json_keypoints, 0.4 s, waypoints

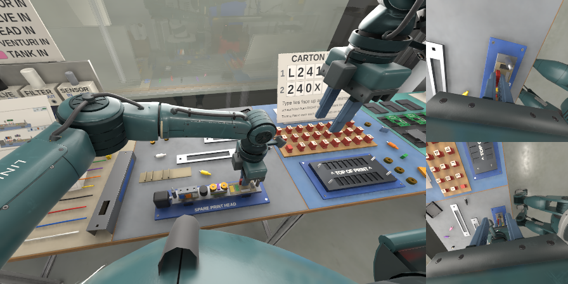R 350 -288 1093, 0 0 -100, -100 -2 0, 36. L 372 -146 862, 0 1 -100, -100 -1 0, 7. Base. Head -8 45. Camera 110 -11 1304, 70 -10 -71, -14 -99 0
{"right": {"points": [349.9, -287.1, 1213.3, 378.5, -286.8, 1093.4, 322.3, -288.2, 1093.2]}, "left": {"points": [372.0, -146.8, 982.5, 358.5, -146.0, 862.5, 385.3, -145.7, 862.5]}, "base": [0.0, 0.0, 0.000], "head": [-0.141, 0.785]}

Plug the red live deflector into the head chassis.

{"left": {"points": [371.9, -146.9, 970.8, 361.9, -146.1, 850.8, 381.9, -145.8, 850.8]}, "base": [0.1, 0.1, 0.000]}
